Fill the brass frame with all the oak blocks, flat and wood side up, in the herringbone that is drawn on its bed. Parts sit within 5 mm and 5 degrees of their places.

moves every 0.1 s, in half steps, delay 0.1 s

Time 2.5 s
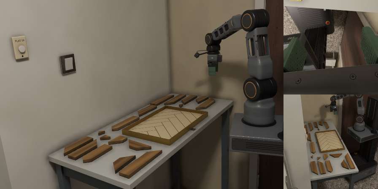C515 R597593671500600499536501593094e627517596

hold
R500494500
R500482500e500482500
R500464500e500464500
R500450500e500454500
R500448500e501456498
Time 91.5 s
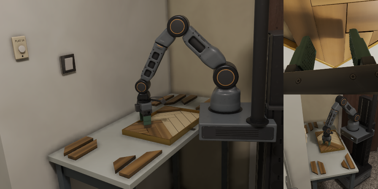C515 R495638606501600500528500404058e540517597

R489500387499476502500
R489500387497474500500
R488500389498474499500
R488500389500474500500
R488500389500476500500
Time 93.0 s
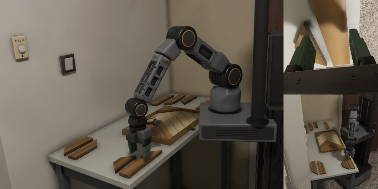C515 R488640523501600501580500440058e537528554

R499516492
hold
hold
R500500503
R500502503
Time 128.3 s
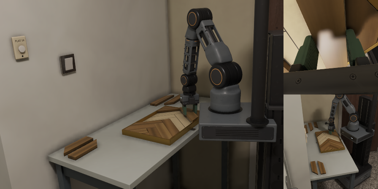C515 R558643645500600500599500516049e569512624

hold
hold
hold
hold
hold
R502488504500502500500
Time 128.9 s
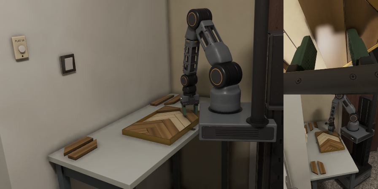C515 R558643645500600500599500516055e569512624

R503476515500504500503
R506474539500510500500
R509480566500516500500
R512488590500524500500
R516492604500528500500
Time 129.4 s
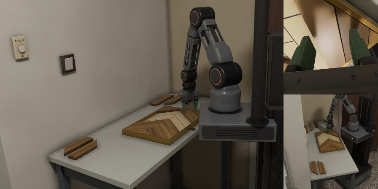C515 R559638655500600500600500508059e573510624

R517496609500528500500
R515498611500528500500
R515500611500530500500
R515500611500530500500
R515500611500528500500
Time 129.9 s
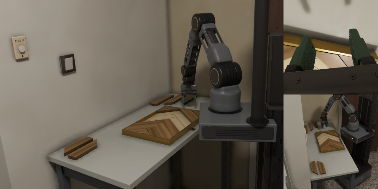C515 R563638683500600499598500481059e576518635

R515500611501528498500
R515500611501530498500
R517500609503530500500
R517500609502528501500
R515502608502528501500
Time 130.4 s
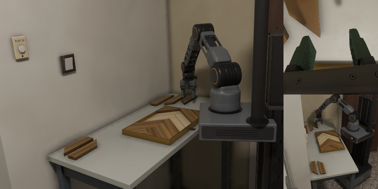C515 R566638712500600499590500456059e579531648

R511510597501526498500
R509516579501520498500
R507522551502512501500
R503524527502506501500
R502516510
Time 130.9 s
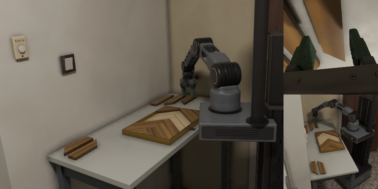C515 R569642732499600499581500441058e580551658

hold
hold
hold
R499512502
R499522502
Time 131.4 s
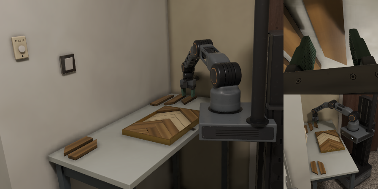C515 R569643733499600499581500441058e580553659

R500524500
R500518500
R500510500
hold
hold
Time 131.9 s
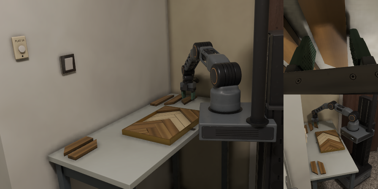C515 R569648733499600499581500441058e580557660

R500500497500502500480
hold
R500500500500500500500
hold
hold
hold
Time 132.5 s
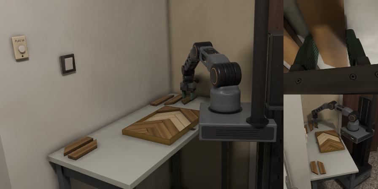C515 R569648733499600499580500441049e580556660

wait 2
R500486500
R500470497
R492452488500504500500
R481446470500510500500
R465454446500518500500
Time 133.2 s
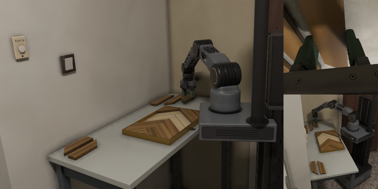C515 R568643732499600499580500440048e580552659

R450470423500524500500
R442486411500528500500
R441494406500528500500
R444498406498530499500
R442498408497530500500
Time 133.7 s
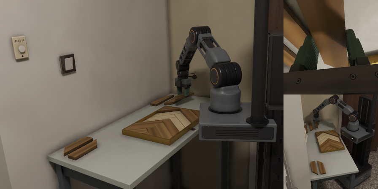C515 R557636713500600500565500424048e574533648

R441500409499530502500
R442500408500530500500
R441500406500530500500
R441500406500528500500
R442500408499528502500
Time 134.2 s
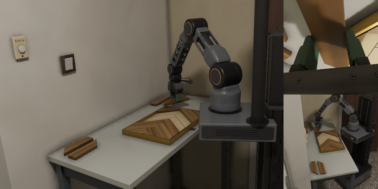C515 R542636688500600500542500409048e566523637

R444502412499528502500
R450504423500526500500
R458508435500522500500
R473514455499514502500
R485516474499508502500
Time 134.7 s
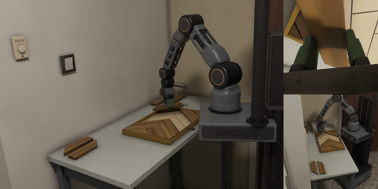C515 R529637667500600500520500402048e559518627

R492512491
hold
R500500500
hold
R500500500
R500508500
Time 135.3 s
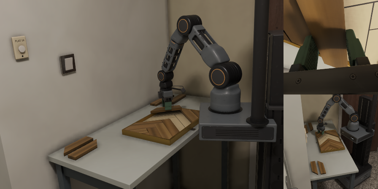C515 R527639663500600500517500401048e557519627

R500518500
R500520503
R500514506
R502510504
R502508501500500500510
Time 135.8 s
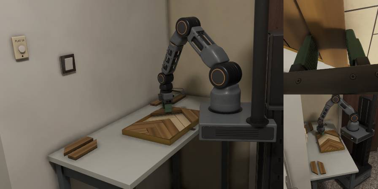C515 R527643664500600500517500401048e556521628

R500504500500500500507
hold
hold
hold
hold
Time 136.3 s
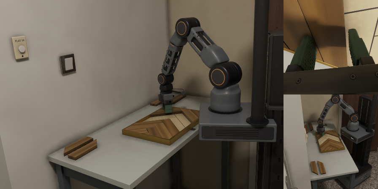C515 R527644664500600499517500401055e556522629

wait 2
R502486504
R504476514500496500503
R513472537500488500500
R520480562500480500500
R526486586500472500500
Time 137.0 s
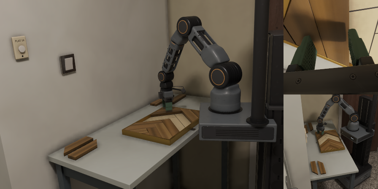C515 R528640667500600500520500402055e558520629

R530492600500468500500
R532496607501466498500
R535500607501466498500
R533500605500466500500
R533500605500464500500
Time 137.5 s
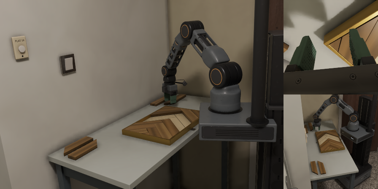C515 R535638692500600499547500412058e563528640

R533500608501464498500
R532500607501466498500
R533500605500466500500
R532504604502466501500
R528510593502470501500
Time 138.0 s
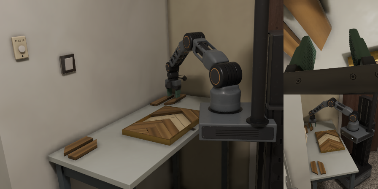C515 R543638720500600499572499431058e568544652

R521516576503476500500
R513522549501484498500
R507524525
R502514510502498501500
hold
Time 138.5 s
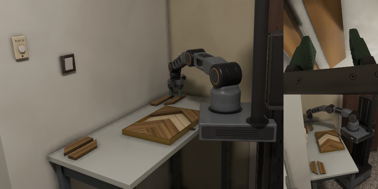C515 R548642737500600499584499445058e570567660

hold
R498500499
hold
hold
R500512500
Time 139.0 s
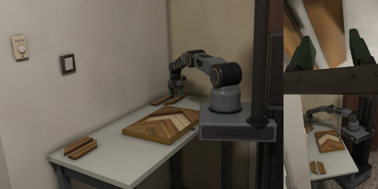C515 R548643737499600499584500445058e570567660

R500524500
R500526500
R499518502
R500510500
R500504500
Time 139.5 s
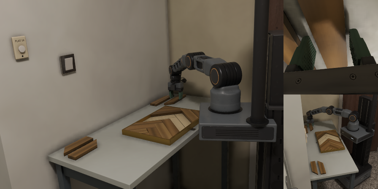C515 R548647737499600499584500445058e570571660

hold
R500500500500500500480
hold
hold
hold
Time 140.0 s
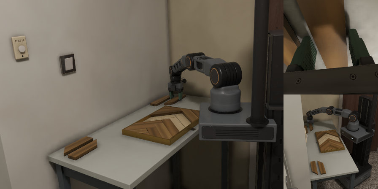C515 R548648737499600499584500445052e570571660

hold
hold
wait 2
R500486500
R500470497
R499452486500496500500
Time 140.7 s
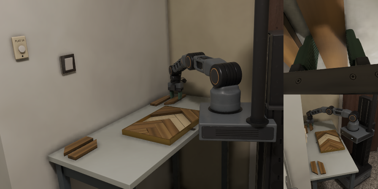C515 R548647737499600499584500445049e570570660

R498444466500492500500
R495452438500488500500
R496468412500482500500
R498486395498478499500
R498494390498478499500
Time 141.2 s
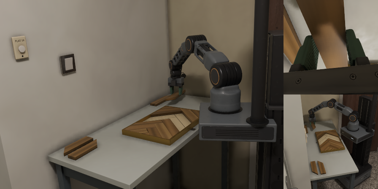C515 R548636723499600500589501455049e570546654

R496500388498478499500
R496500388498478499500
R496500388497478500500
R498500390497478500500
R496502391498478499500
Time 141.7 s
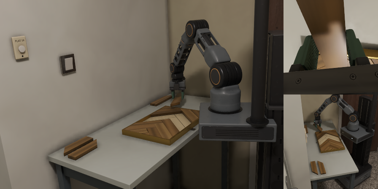C515 R547635694500600500596500473049e569526641

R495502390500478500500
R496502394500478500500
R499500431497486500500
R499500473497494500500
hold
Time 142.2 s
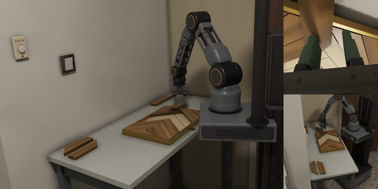C515 R547635671500600500599500489038e569515629

hold
R501502511497504503500
R500504524493510505520
R503506542489518506500
R504508554486522507500
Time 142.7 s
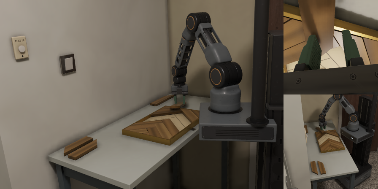C515 R547636674498600496599502485038e569516631

R504510559485524508500
R504510556485524508500
R503506545488518508500
R502504531490512505500
R500502516496506502500
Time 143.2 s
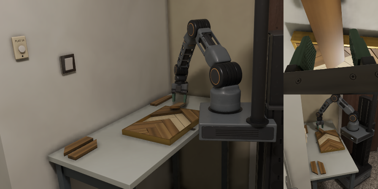C515 R548638688489598485594505466058e571525641

hold
hold
hold
R498510499
R498520499
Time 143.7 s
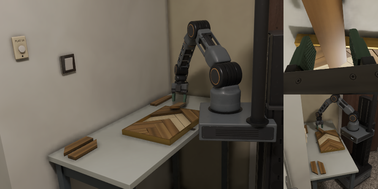C515 R548638689489598484593505464058e572527643

R497522497
R497516497
R500510497
hold
hold
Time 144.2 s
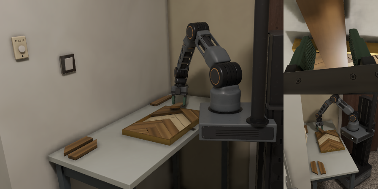C515 R547643688489598484593505464058e571529644

R500498500500498500480
hold
R500500500500500500500
hold
hold
hold
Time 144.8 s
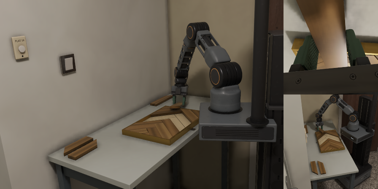C515 R547643688489598484593505465049e571529644

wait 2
R500486500
R500470500
R500448500
R500436494500498500500
R499438470503492500500
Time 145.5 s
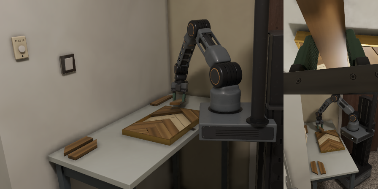C515 R547635688489598484593505465049e572526642

R497452439507484498500
R497472415510478498500
R496488401510474498500
R497498397508472497500
R496500394510472495500
